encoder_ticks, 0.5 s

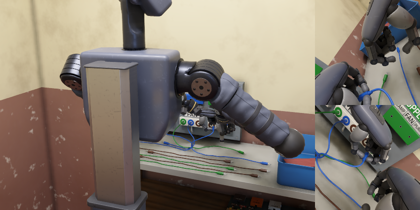R joints 13 53 -36 132 17 -75 48, 441 -224 101, 9 -6 -99, 99 12 8, 9, tips 18 30 106, 18 64 108, 7 44 74, -10 40 66, -21 39 60. L joints 44 5 -57 79 58 -48 -30, 530 -169 103, 17 -29 -94, -19 93 -32, 0, tips 17 -37 105, 19 -56 108, 7 -45 63, -10 -42 56, -22 -42 51. Torso joints 760. Base. Camera -971 -456 673, 90 34 -28, 35 -94 -2
2196,2650,1634,3554,2245,1194,2592,9,18,30,106,18,64,108,7,44,74,-10,40,66,-21,39,60,2551,2100,1395,2950,2710,1507,1711,0,17,-37,105,19,-56,108,7,-45,63,-10,-42,56,-22,-42,51,760,0,0,2048

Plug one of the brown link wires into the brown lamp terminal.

2135,2606,1618,3473,2140,1181,2676,9,18,30,106,17,64,108,6,43,74,-10,40,65,-21,39,60,2640,1982,1353,2655,2985,1558,1377,0,21,-59,91,24,-34,91,7,-45,63,-11,-42,56,-21,-41,51,760,0,0,2048
